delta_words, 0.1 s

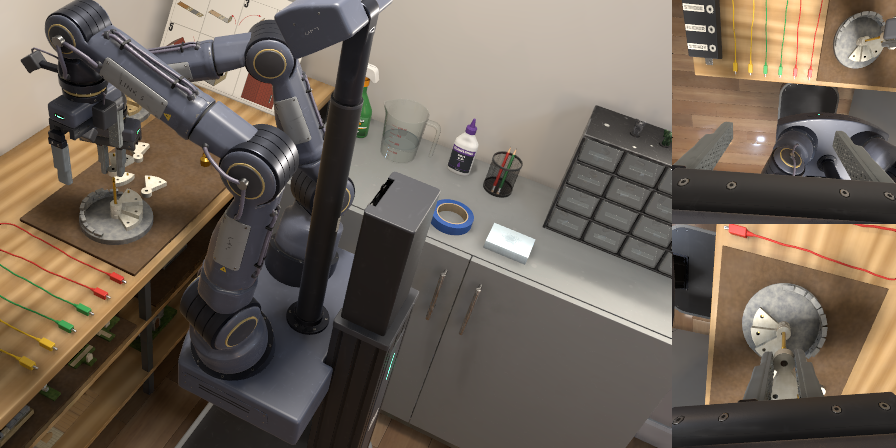R -325 969 1196, 0 100 0, -99 0 13, 22. L -286 737 932, 0 100 0, 43 0 90, 110. Base. Camera 1983, 10 66 75, 99 -14 0

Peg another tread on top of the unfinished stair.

R down 4 close 22 L right 0 tipaway 0
